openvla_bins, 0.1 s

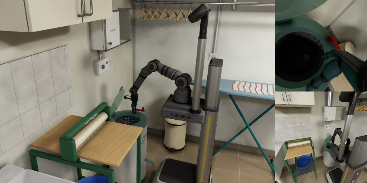R -35 190 2175, -3 99 -15, 15 16 98, 81, tips 13 -11 103, 18 89 104, 3 89 105. Camera 1683, 1 -93 -37

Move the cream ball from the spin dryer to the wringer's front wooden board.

125 134 132 127 128 127 255 128 128 128 128 128 128 128 128 128
